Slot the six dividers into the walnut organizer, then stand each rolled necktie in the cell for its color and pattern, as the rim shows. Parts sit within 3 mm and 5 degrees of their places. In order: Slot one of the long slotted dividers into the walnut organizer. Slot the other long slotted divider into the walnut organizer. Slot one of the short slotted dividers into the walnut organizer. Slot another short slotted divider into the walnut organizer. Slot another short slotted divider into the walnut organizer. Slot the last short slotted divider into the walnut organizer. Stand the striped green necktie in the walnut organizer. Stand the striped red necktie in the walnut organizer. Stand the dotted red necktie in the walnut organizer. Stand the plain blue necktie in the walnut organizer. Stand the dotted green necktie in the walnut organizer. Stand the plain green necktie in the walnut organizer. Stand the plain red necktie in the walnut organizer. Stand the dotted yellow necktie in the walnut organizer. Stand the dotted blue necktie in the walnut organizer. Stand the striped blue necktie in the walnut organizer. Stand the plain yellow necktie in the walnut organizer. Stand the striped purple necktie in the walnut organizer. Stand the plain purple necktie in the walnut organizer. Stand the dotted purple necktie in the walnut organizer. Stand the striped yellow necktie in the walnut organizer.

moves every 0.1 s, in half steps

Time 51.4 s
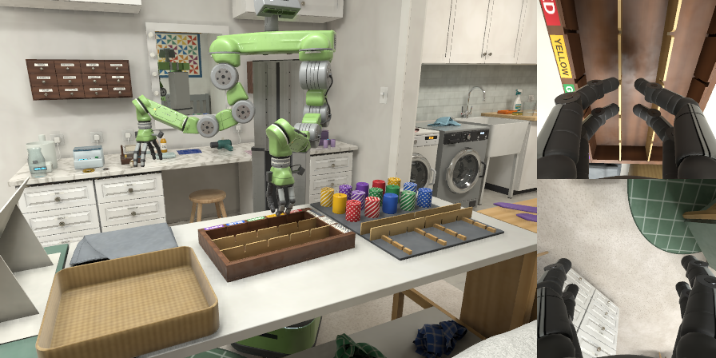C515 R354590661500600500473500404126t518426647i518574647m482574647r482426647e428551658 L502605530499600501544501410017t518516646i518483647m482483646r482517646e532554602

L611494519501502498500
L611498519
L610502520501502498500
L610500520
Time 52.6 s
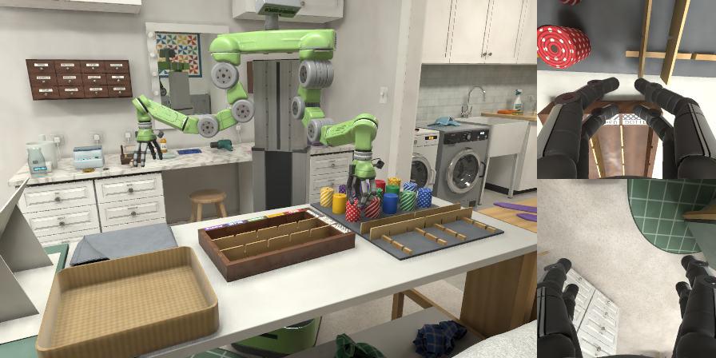C515 R354590660500600500472500404126t518426647i518574647m482574647r482426647e427551658 L571603542499600500541500409017t518516646i518483647m482483646r482517646e548551614

L609508519
L601516519501502498500
L589526516
L559532511
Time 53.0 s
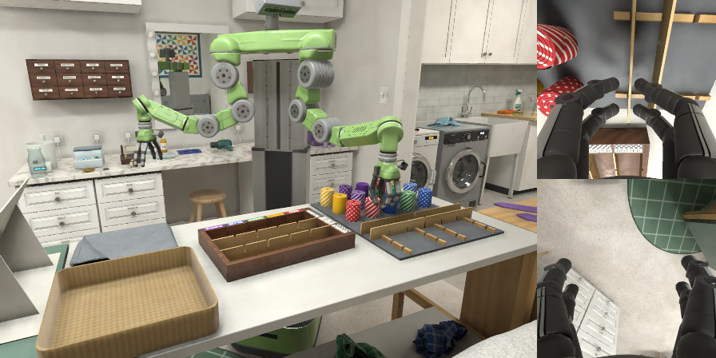C515 R354590660500600500472500404126t518426647i518574647m482574647r482426647e427551658 L595606546499600500539501408017t518516646i518483647m482483646r482517646e554551611

L529528507
L511516502
hold
hold
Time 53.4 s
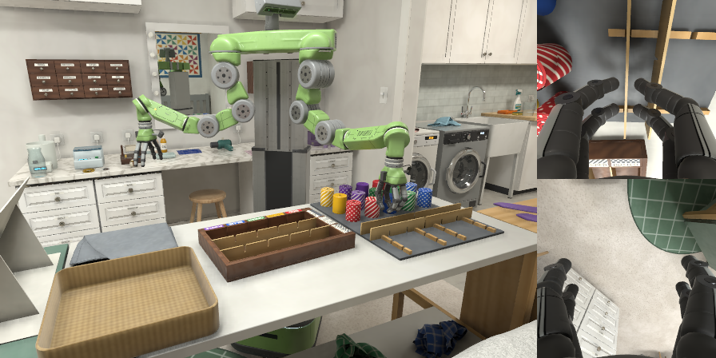C515 R354590660500600500472500404126t518426647i518574647m482574647r482426647e427551658 L599610547500600500539500408017t518516646i518483647m482483646r482517646e556553610

L499500502
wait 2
L499500502
hold
L499500502
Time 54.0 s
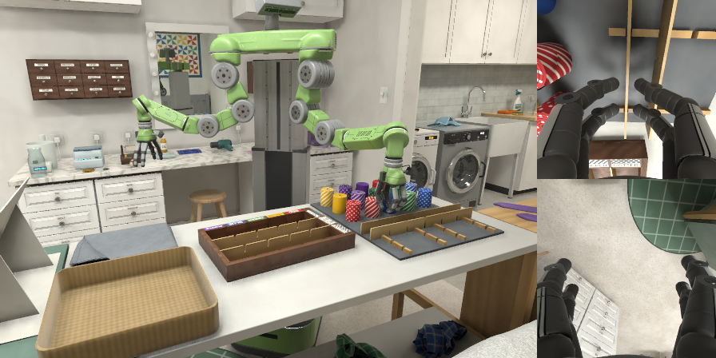C515 R354590660500600500472500404126t518426647i518574647m482574647r482426647e427551658 L598610547500600500539500408017t518516646i518483647m482483646r482517646e555553610

hold
hold
L502516501
L502532501
L502540501
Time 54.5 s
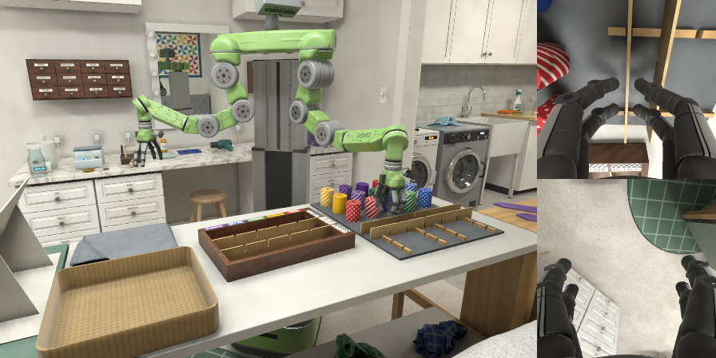C515 R354590660500600500472500404126t518426647i518574647m482574647r482426647e427551658 L598614547500600501539501408017t518516646i518483647m482483646r482517646e555554610

L500538500
L500532500498502499500
L501522503
L501510503
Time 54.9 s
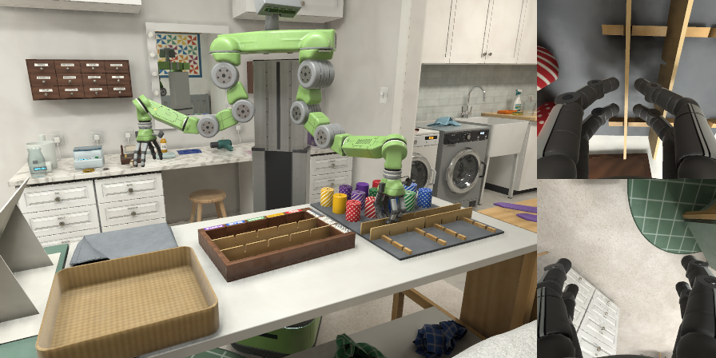C515 R354590660500600500472500404126t518426647i518574647m482574647r482426647e427551658 L598621547500600500539500408017t518516646i518483647m482483646r482517646e555557610

hold
hold
Lt500497500i500503500m500502500r500498500
Lt500495500i500506500m500504500r500496500
Lt500495500
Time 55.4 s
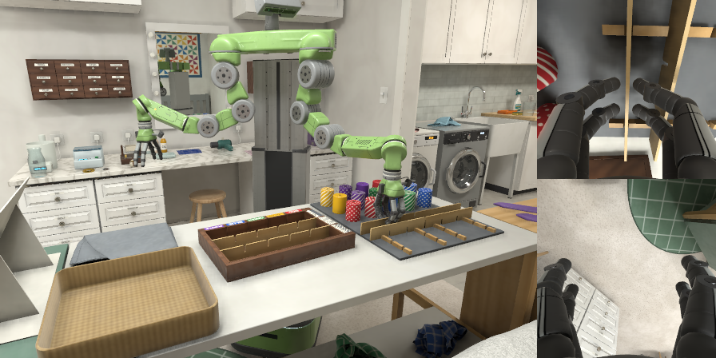C515 R354590660500600500472500404126t518426647i518574647m482574647r482426647e427551658 L598621547500600500539500408012t518514647i518486647m482485646r482515646e555557610

Lt500495500i500506499m500504500r500496500
Lt500495500i500506499m500504500r500496500
Lt500495500i500505500m500504500r500496500
Lt500497500i500502500m500504500r500496500
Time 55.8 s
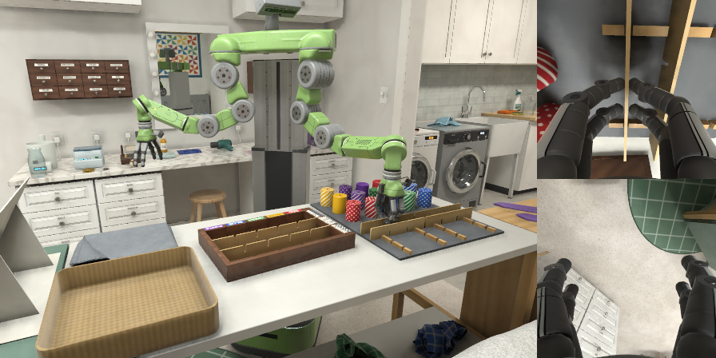C515 R354590660500600500472500404126t518426647i518574647m482574647r482426647e427551658 L598621547500600500539500408002t518509647i518491647m482489646r482511646e555557610

Lt500501500i500499500m500504501r500496501
Lm500504500r500496500
Lt500495498i500506498m500504498r500496498
Lt500488495i500516493m500513493r500487493
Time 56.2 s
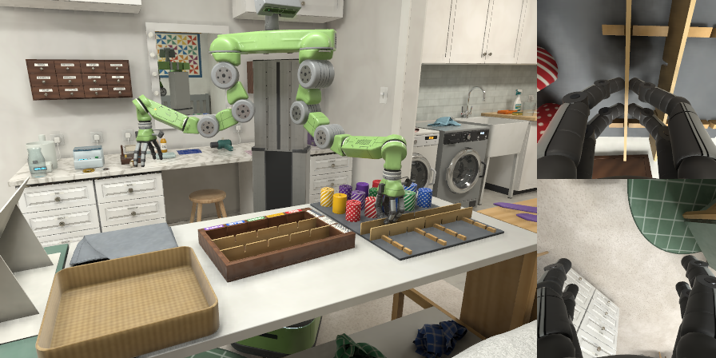C515 R354590660500600500472500404126t518426647i518574647m482574647r482426647e427551658 L598621547500600500539500408002t518509647i518491647m482491647r482508647e555557610

Lt500482491i500524487m500522487r500478487
L502494501t500481490i500526485m500525485r500475485
L502472501m500524486r500476486
L499444502r500477487
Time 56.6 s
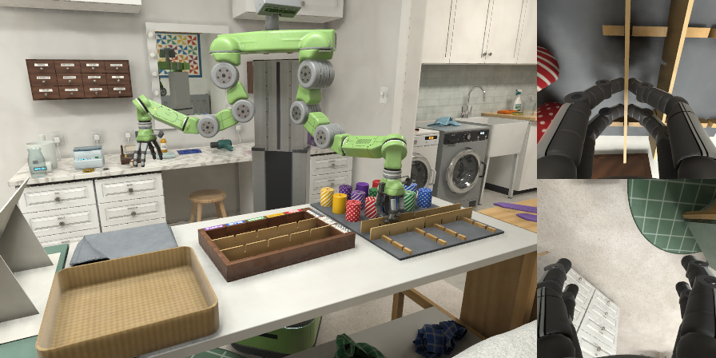C515 R354590660500600500472500404126t518426647i518574647m482574647r482426647e427551658 L599619547500600500539500408000t518506646i518492646m482493646r482507645e555556610

L493418500500502500500
L482404495500506500500
L448418486502518501500
L416444475502528501500e479488499
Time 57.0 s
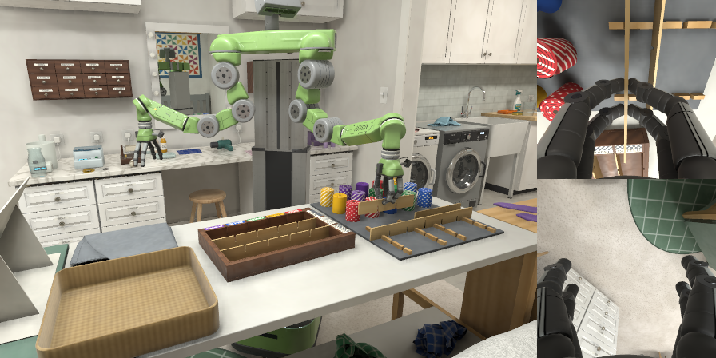C515 R354590661500600500472500404126t518426647i518574647m482574647r482426647e428551658 L593602545501600499533499406000t518506646i518492646m482493646r482507646e553550611

L397474468502534501500
L391492466501536503500
L388498467501538503500
L390500468500538500500
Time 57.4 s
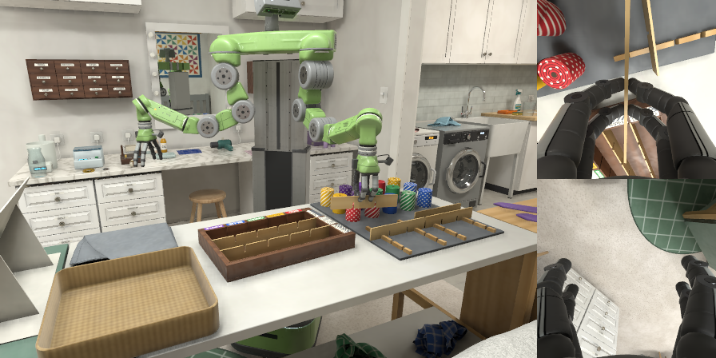C515 R354590660500600500472500404126t518426647i518574647m482574647r482426647e427551658 L571598538500600500508500400000t518506646i518492646m482493646r482507646e548550610

L392500469500538500500
L392500469499536502500
L390498468499536502500
L390498468497538501500
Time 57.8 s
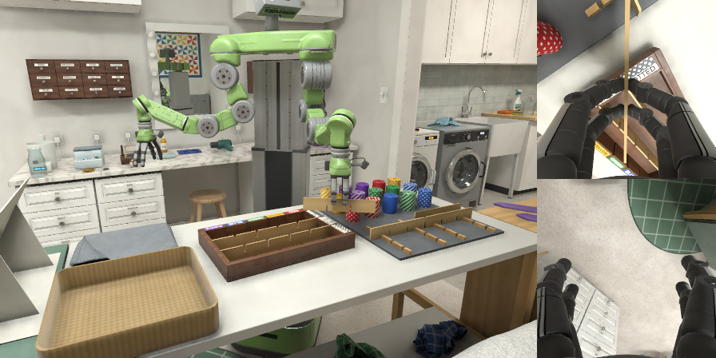C515 R354590660500600500472500404126t518426647i518574647m482574647r482426647e427551658 L551598532501600500485500401000t518506646i518492646m482493646r482507646e544550607

L390500468498538499500
L390500468498536499500
L390498468500536500500
L391498466498538499500
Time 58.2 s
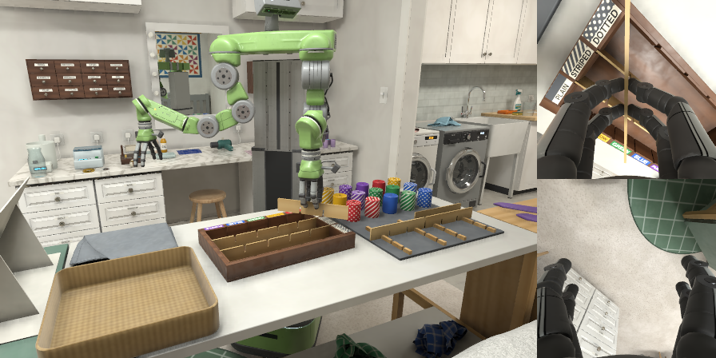C515 R354590660500600500472500404126t518426647i518574647m482574647r482426647e427551658 L524598524503600500455501410000t518506646i518492646m482493646r482507646e537549599

L391498466497538498500i500527485m500523488r500478488
L392498469496536500500
L392498469496536500500
L392498469497538498500
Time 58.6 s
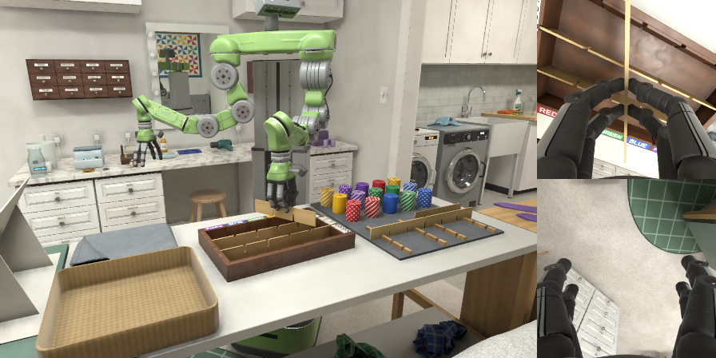C515 R354590660500600500473500404126t518426647i518574647m482574647r482426647e427551658 L501598517505600497433501426000t518506646i518493646m482493646r482507646e527546590

L390498468495538497500
L391500466494536498500
L396508470494534498500
L408514473492532497500
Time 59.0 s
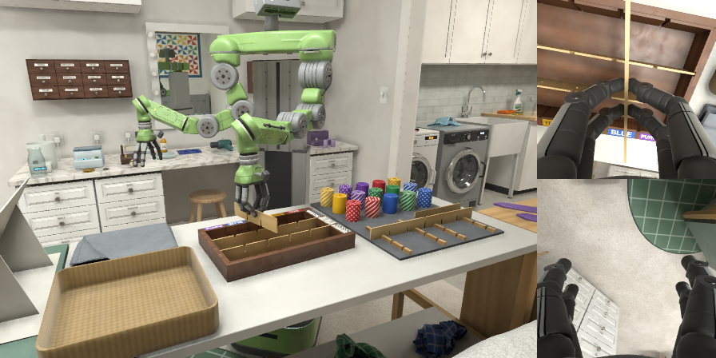C515 R354590660500600500473500404126t518426647i518574647m482574647r482426647e428551658 L478599510507600493416502446000t518506646i518493646m482493646r482507646e514541581

L438522482494522498500
L470524491496512502500
L493516496
L501504498
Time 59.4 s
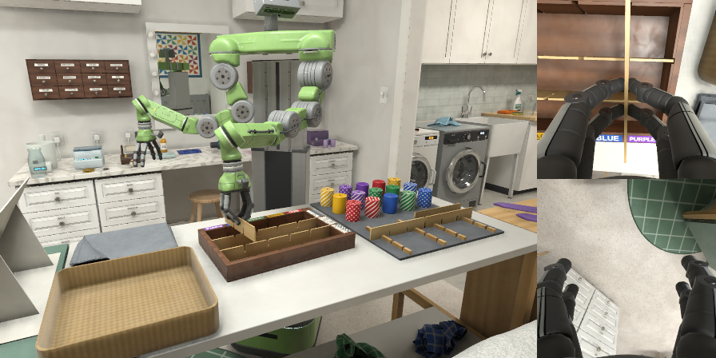C515 R354590660500600500473500404126t518426647i518574647m482574647r482426647e428551658 L469603508507599490410502456000t518506646i518493646m482493646r482507646e508540578

hold
hold
hold
hold
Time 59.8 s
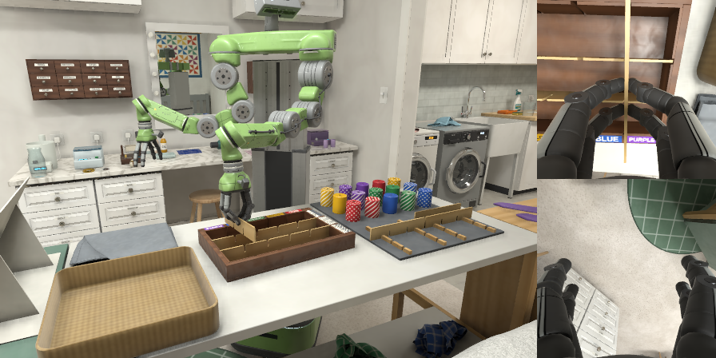C515 R354590660500600500472500404126t518426647i518574647m482574647r482426647e427551658 L469604507506599490410501456000t518506646i518493646m482493646r482507646e508540578

hold
L506498502
hold
hold
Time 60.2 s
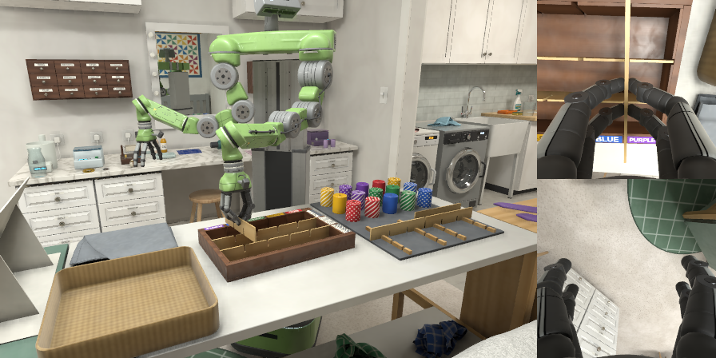C515 R354590660500600500472500404126t518426647i518574647m482574647r482426647e428551658 L469604507506599490410501455000t518506646i518493646m482493646r482507646e509541578

L502498501
hold
L502506501
L502518501498502499500
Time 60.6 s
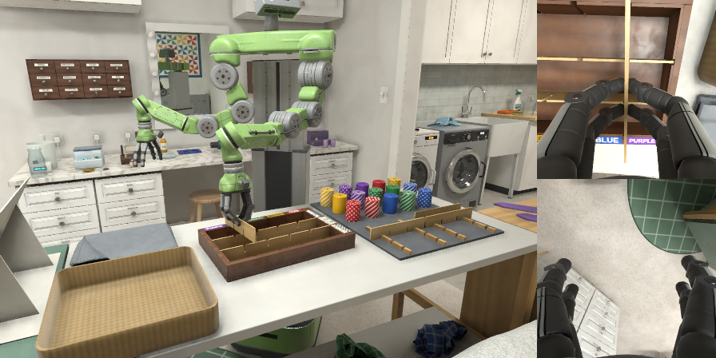C515 R354590660500600500472500404126t518426647i518574647m482574647r482426647e428551658 L469605507506599489410501456000t518506646i518493646m482493646r482507646e508541578

L502526504
L501526506t500481490i500527484m500522488r500479489
L501526506502500501500
L501522503505500503500
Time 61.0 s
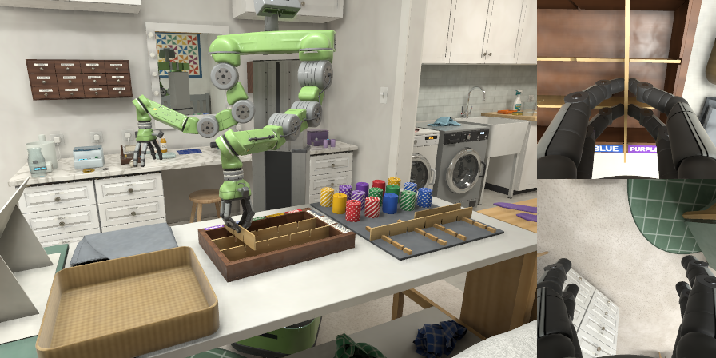C515 R354590660500600500472500404126t518426647i518574647m482574647r482426647e428551658 L469610508506599489410501456000t518506646i518493646m482493646r482507646e508543578

L503520499511500505500
L504518498515500507500
L506522499513500506500
L504526500508500505500
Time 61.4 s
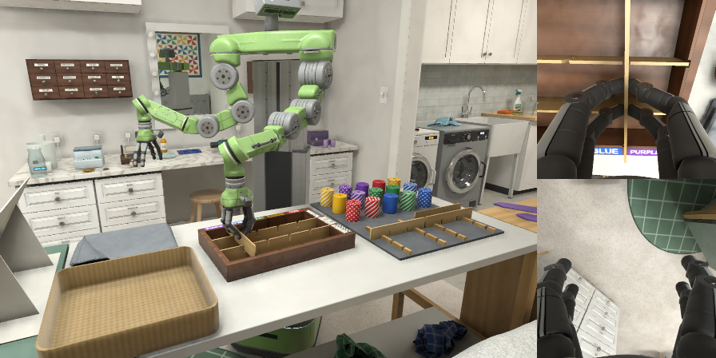C515 R354590660500600500473500404126t518426647i518574647m482574647r482426647e428551658 L469614507503600498410502456000t518506646i518493646m482493646r482507646e508541573

L504530500
L503530502
L502526501
L502518501
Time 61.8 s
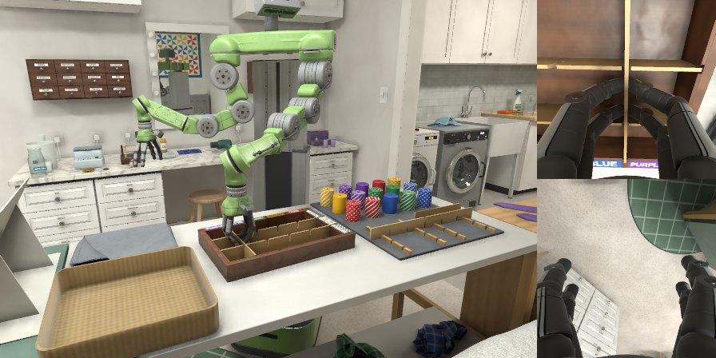C515 R354590661500600500472500404126t518426647i518574647m482574647r482426647e428551658 L469621507502600500410501456000t518506646i518493646m482493646r482507646e508542571

L502510501
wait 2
Lt500486493i500522489m500517492r500484493
Lt500495498i500508497m500506498r500494498
Lt500501500i500499500m500499500r500501500
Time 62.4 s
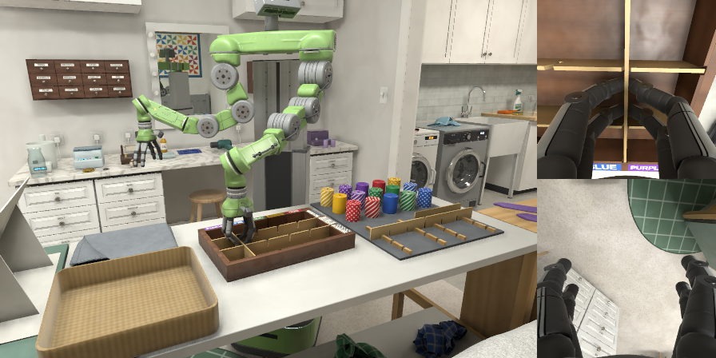C515 R354590661500600500472500404126t518426647i518574647m482574647r482426647e427551658 L469622507501600500410501456000t518507647i518492647m482492646r482507646e507542571

L503502502t500501500i500499500m500499500
Lt500502500i500499500m500499500r500502500
Lt500502500i500498500m500498500r500502500
Lt500506500i500495500m500494500r500506500
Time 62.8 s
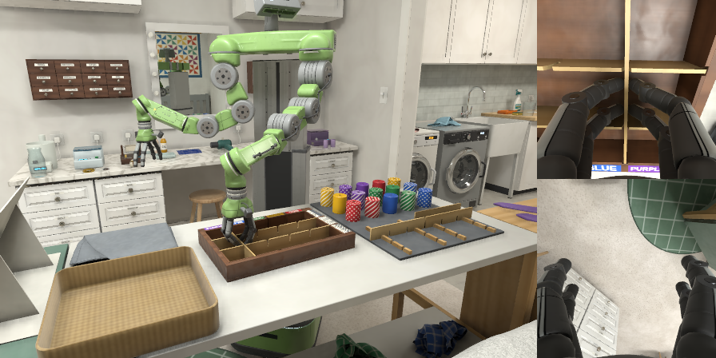C515 R354590660500600500473500404126t518426647i518574647m482574647r482426647e427551658 L469622507501600500410501456005t518510647i518489647m482490646r482510646e508542571

Lt500507500i500493500m500492500r500507500
Lt500506500m500495500
Lm500497500
L502494501
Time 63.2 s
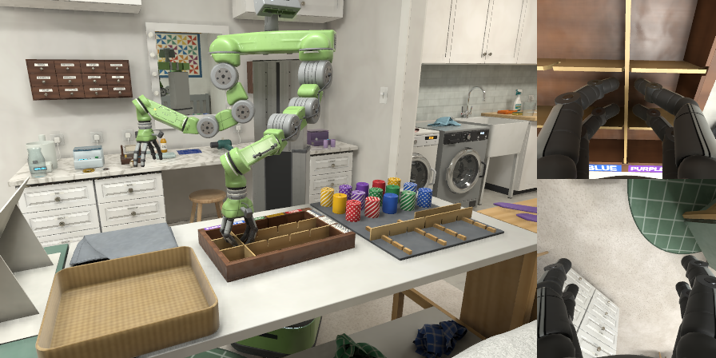C515 R354590661500600500472500404126t518426647i518574647m482574647r482426647e428551658 L469622507501600500410501456018t518517647i518483647m482483646r482516646e508542571

L502472501
L506446502
L525424506500494500500
L547418511500484500500
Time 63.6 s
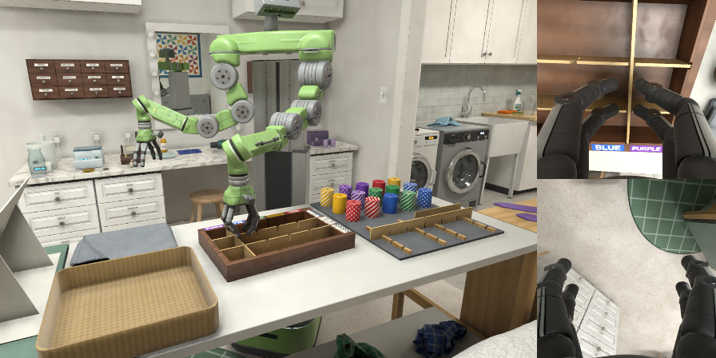C515 R354590660500600500472500404126t518426647i518574647m482574647r482426647e428551658 L471613507501600499411501455018t518517647i518483647m482483646r482517646e510541574

L576436518502476501500
L600462521503468499500
L613484524503464499500
L615494523501464498500
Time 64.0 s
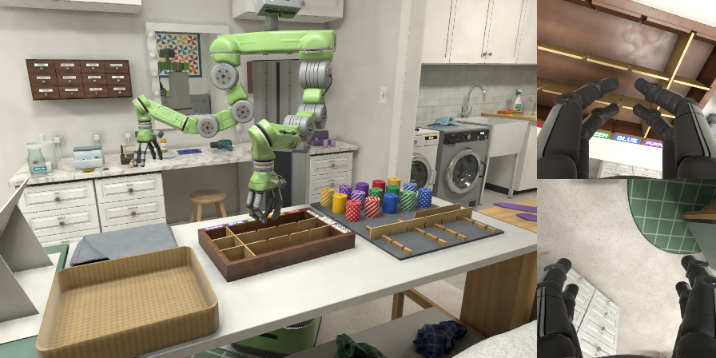C515 R354590661500600500472500404126t518426647i518574647m482574647r482426647e428551658 L492603512500600500424500435018t518517647i518483647m482483646r482517646e521545581

L614500525501464498500
L614500525501462498500
L615500523501462498500
L615502523503464499500
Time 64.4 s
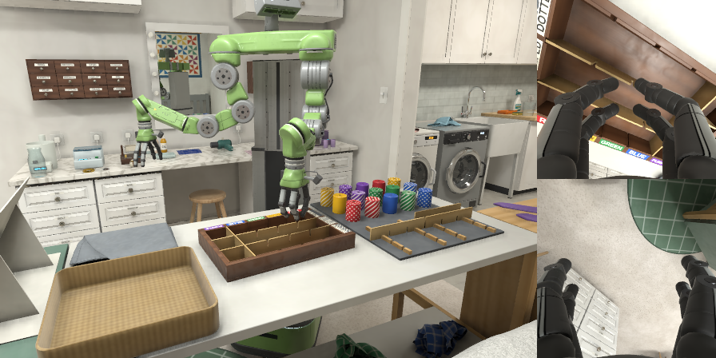C515 R354590661500600500472500404126t518426647i518574647m482574647r482426647e427551658 L516603517500600500444500417018t518517647i518483647m482483646r482517646e532549590

L615502523503464499500
L614502525501464498500
L614500525500462500500
L614500525500462500500
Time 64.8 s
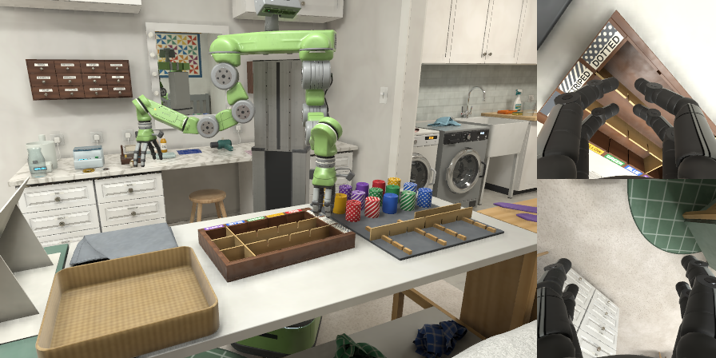C515 R354590660500600500472500404126t518426647i518574647m482574647r482426647e427551658 L536603521500600500465500406018t518517647i518483647m482483646r482517646e541552597

L614500525501464498500
L613500524501464498500
L613500524501464498500
L613502524501464498500
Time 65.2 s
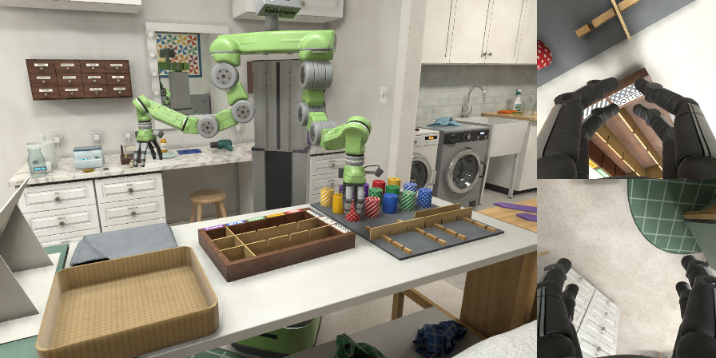C515 R354590660500600500472500404126t518426647i518574647m482574647r482426647e427551658 L563603527499600500494500400018t518517647i518483647m482483646r482517646e547553601

L613500524499464497500
L613500524499464497500
L612500526500464500500
L610504525500464500500
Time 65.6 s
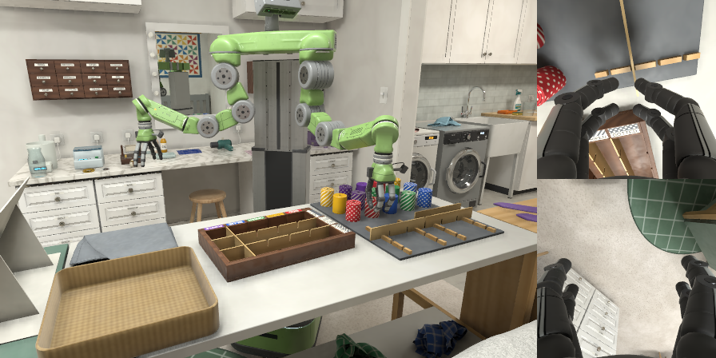C515 R354590660500600500472500404126t518426647i518574647m482574647r482426647e427551658 L587603532499600500521500402018t518517647i518483647m482483646r482517646e554553601

L604516523501466498500
L591526520499472497500
L562530514499482497500
L531528508499490497500
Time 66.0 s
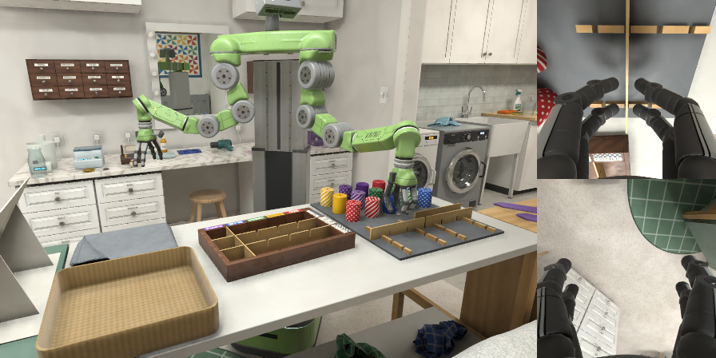C515 R354590660500600500472500404126t518426647i518574647m482574647r482426647e427551658 L603609535500600500538500407018t518517647i518483647m482483646r482517646e561554599

L510516504
hold
L499498502500500500500
hold
hold
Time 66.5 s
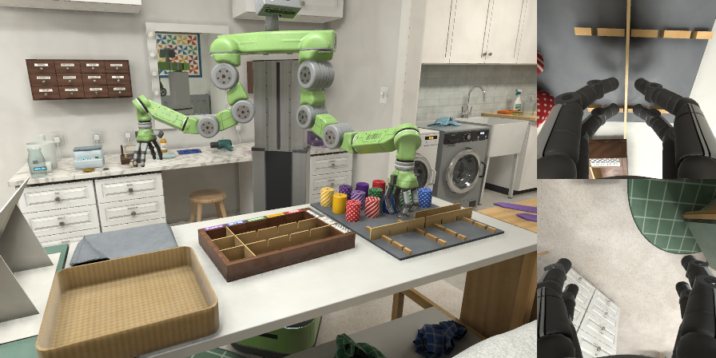C515 R354590660500600500472500404126t518426647i518574647m482574647r482426647e427551658 L604610535500600500539500408018t518517647i518483647m482483646r482517646e562555599

hold
hold
L499500502
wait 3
L499514502
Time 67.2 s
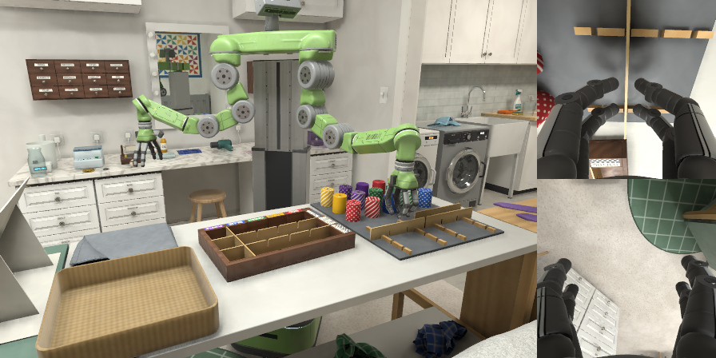C515 R354590660500600500472500404126t518426647i518574647m482574647r482426647e427551658 L603610535500600500539500408018t518517647i518483647m482483646r482517646e562555599

L499530502
L499540502
L501540503
L501532503
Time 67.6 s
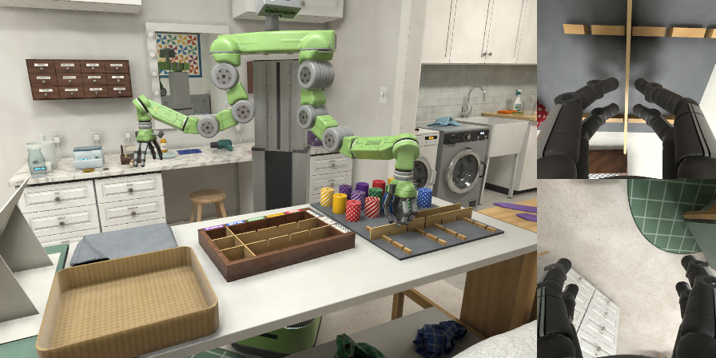C515 R354590660500600500472500404126t518426647i518574647m482574647r482426647e427551658 L603619535500600500539501408018t518517647i518483647m482483646r482517646e562558599

L501520503
L499508502
hold
hold
L502500501
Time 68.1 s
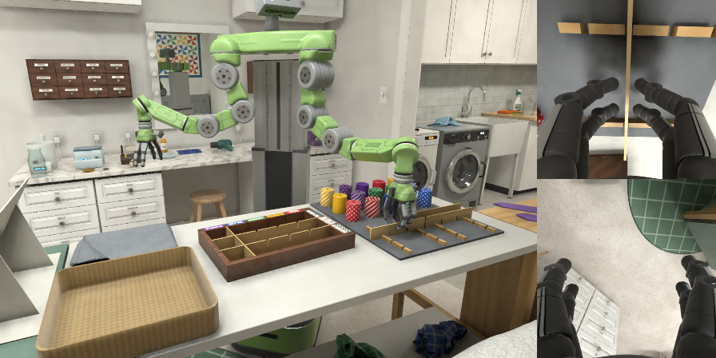C515 R354590660500600500472500404126t518426647i518574647m482574647r482426647e427551658 L603621535500600500539500408018t518517647i518483647m482483646r482517646e561559600

hold
Lt500497500i500503500m500502500r500498500
Lt500495500i500506500m500504500r500496500
Lt500495500m500504500
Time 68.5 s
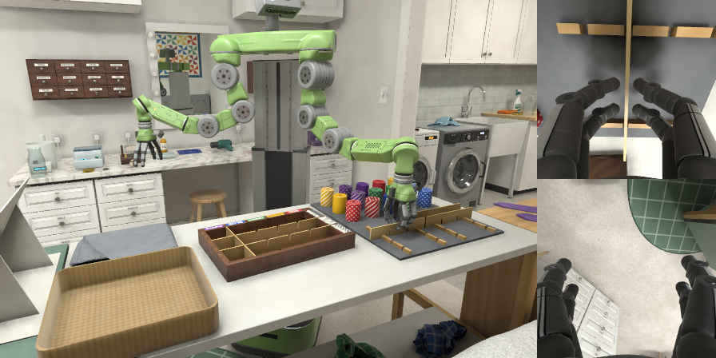C515 R354590660500600500472500404126t518426647i518574647m482574647r482426647e427551658 L603621535500600500539500408013t518514647i518485647m482485646r482515646e561559600

Lt500495500i500506500m500505500r500496500
Lt500495500i500506500m500505500r500496500
Lt500495500i500506500m500505500r500496500
Lt500495500i500506499m500505500r500496500
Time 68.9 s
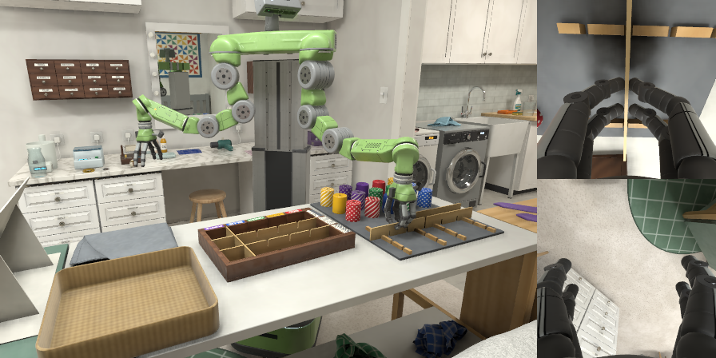C515 R354590660500600500472500404126t518426647i518574647m482574647r482426647e427551658 L603621535500600500539500408002t518509647i518491647m482490647r482510646e561559600

Lt500500499i500501499m500505500r500496500
Lt500500499m500501500r500495500
Lt500494497i500509496m500506497r500495497
Lt500486495i500519492m500515493r500486493
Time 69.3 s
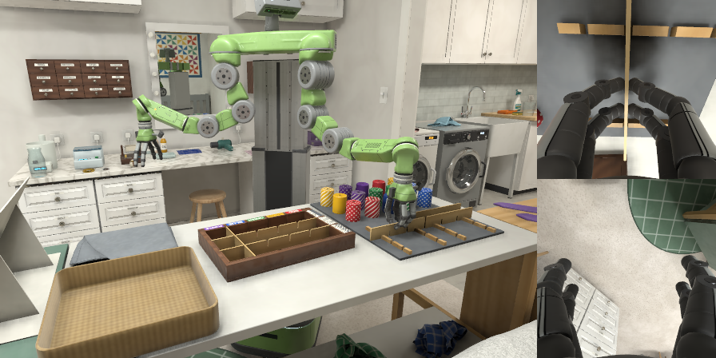C515 R354590660500600500472500404126t518426647i518574647m482574647r482426647e427551658 L603621535500600500539500408001t518508647i518491647m482491647r482508647e561559600

Lt500481491i500527486m500524486r500478487
L501494503t500480490i500528484m500526485r500476486
L499472502
L499448502m500524486r500477487
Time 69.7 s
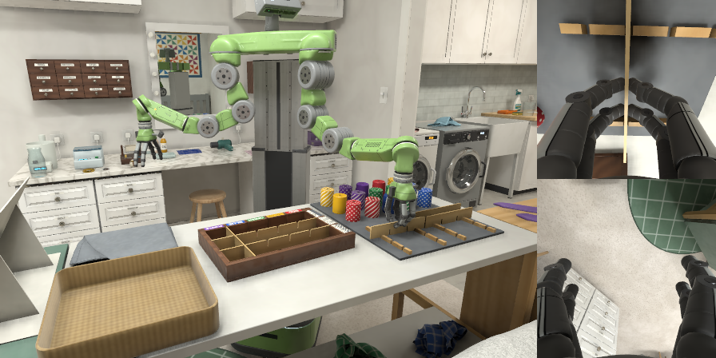C515 R354590660500600500472500404126t518426647i518574647m482574647r482426647e427551658 L603619535500600500539500408000t518507647i518493647m482493646r482507646e561559600

L494422501500502500500t500481490
L484408499500506500500
L456418495500518500500
L425442491502528501500
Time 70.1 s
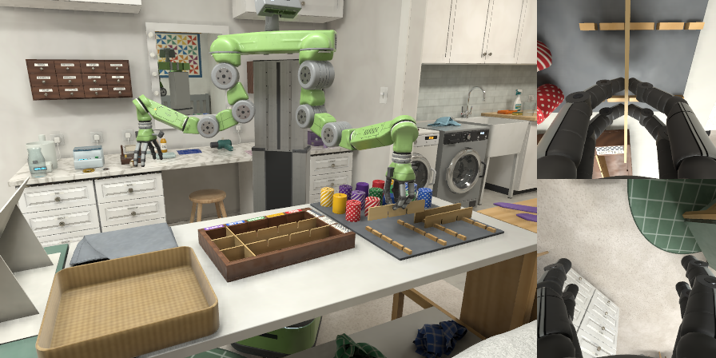C515 R354590660500600500472500404126t518426647i518574647m482574647r482426647e427551658 L599602534501600499533499406000t518507647i518493647m482493646r482507646e560553600

L406470488502534501500
L401488485500536500500
L400498486500538500500
L401498485502538501500
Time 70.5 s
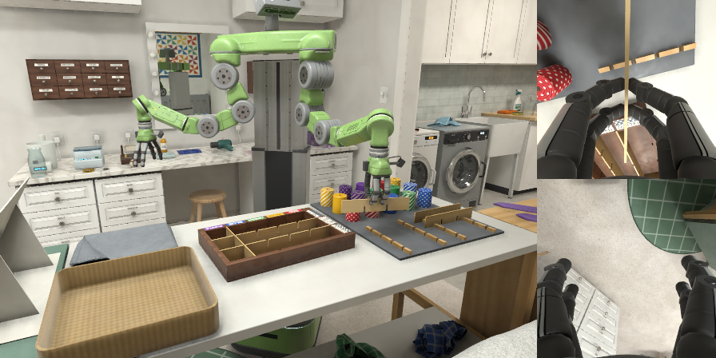C515 R354590660500600500472500404126t518426647i518574647m482574647r482426647e427551658 L578598531501600500508499400000t518507647i518493647m482493646r482507646e552552602

L401500487501536503500
L401500487499536502500
L403500486500538500500
L403498486500538500500
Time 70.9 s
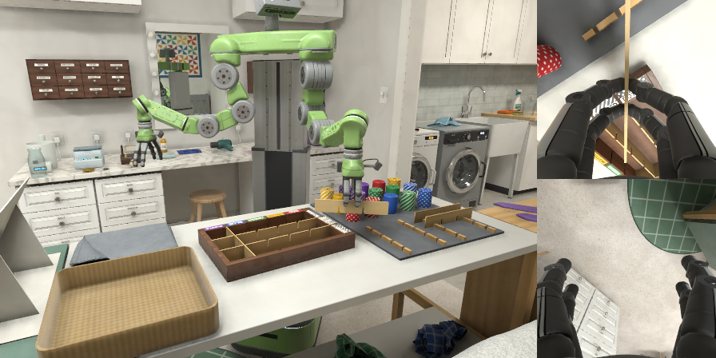C515 R354590660500600500472500404126t518426647i518574647m482574647r482426647e427551658 L557598528502600500481500402000t518507647i518493647m482493646r482507646e546551602

L403498486500536500500
L403498486498536499500
L403498486498536499500
L403500488498536499500
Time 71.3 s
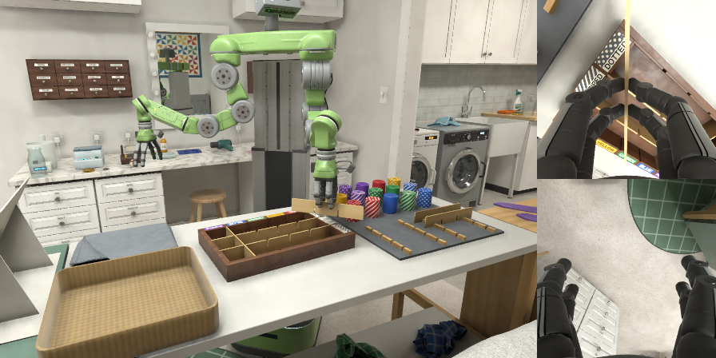C515 R354590660500600500472500404126t518426647i518574647m482574647r482426647e427551658 L536598524503600499455501411000t518507647i518493647m482493646r482507646e540551600

L403498488498536499500
L403498486498536499500
L403498486497538498500
L401500487495538497500
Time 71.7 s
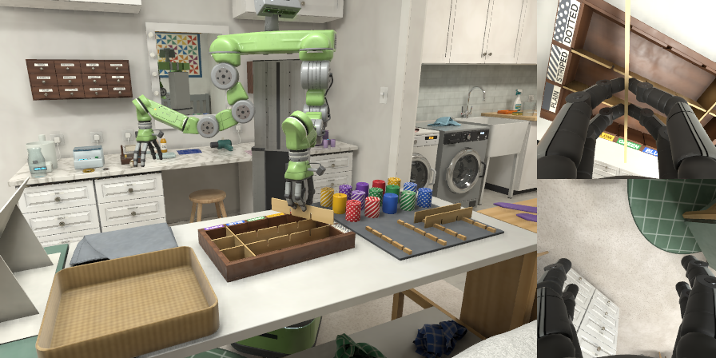C515 R354590660500600500472500404126t518426647i518574647m482574647r482426647e427551658 L515598521505600497433501426000t518507647i518493647m482493646r482507646e533550596

L403500488495536497500
L404500487495536497500
L409506487494534498500
L418516488494530498500
